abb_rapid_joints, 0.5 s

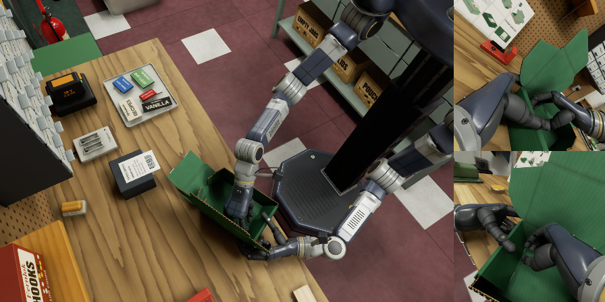R joints -3 48 -34 50 48 -48 -3, 628 86 913, -6 39 -92, 87 48 14, 16, tips 15 31 124, 21 63 125, 4 62 125, -12 62 122, -28 65 109. L joints -9 22 30 62 80 -51 -10, 634 122 947, 33 -94 -9, -94 -33 1, 96, tips 27 11 123, 23 -101 125, 7 -101 125, -10 -41 66, -21 -39 60. Torso joints 642. Base. Camera 859 267 1899, -27 -39 -88, -86 50 5
T_ROB_R: MoveAbsJ [-3.0,47.9,-33.7,50.4,48.4,-48.3,-3.4], vmax, fine, tool0;
T_ROB_R: g_MoveTo 16.2;
T_ROB_R: Set_thumb [15.3,31.2,124.3];
T_ROB_R: Set_index [21.1,62.7,125.1];
T_ROB_R: Set_middle [4.5,62.0,125.3];
T_ROB_R: Set_ring [-12.5,62.4,121.8];
T_ROB_R: Set_little [-27.8,65.1,109.5];
T_ROB_L: MoveAbsJ [-8.7,22.3,29.8,61.7,80.2,-50.9,-10.3], vmax, fine, tool0;
T_ROB_L: g_MoveTo 96.0;
T_ROB_L: Set_thumb [27.5,11.1,123.2];
T_ROB_L: Set_index [23.5,-100.7,125.3];
T_ROB_L: Set_middle [6.5,-100.9,125.0];
T_ROB_L: Set_ring [-9.6,-40.6,65.8];
T_ROB_L: Set_little [-21.4,-39.3,59.7];
Set_torso [641.8];
Set_base [0.0,0.0,0.0];

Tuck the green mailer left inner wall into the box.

T_ROB_R: MoveAbsJ [-3.4,47.9,-33.8,50.1,47.8,-47.7,-2.5], vmax, fine, tool0;
T_ROB_R: g_MoveTo 17.0;
T_ROB_R: Set_thumb [15.0,30.7,124.0];
T_ROB_R: Set_index [20.7,63.3,125.7];
T_ROB_R: Set_middle [4.0,62.4,125.3];
T_ROB_R: Set_ring [-12.5,62.6,121.9];
T_ROB_R: Set_little [-27.8,65.2,109.5];
T_ROB_L: MoveAbsJ [-9.0,22.7,30.4,58.8,82.5,-50.4,-15.7], vmax, fine, tool0;
T_ROB_L: g_MoveTo 79.9;
T_ROB_L: Set_thumb [3.8,-3.9,125.0];
T_ROB_L: Set_index [23.6,-100.1,125.3];
T_ROB_L: Set_middle [6.5,-100.9,124.9];
T_ROB_L: Set_ring [-9.6,-40.6,65.6];
T_ROB_L: Set_little [-21.2,-39.3,59.7];
Set_torso [640.9];
Set_base [0.0,-0.1,0.0];
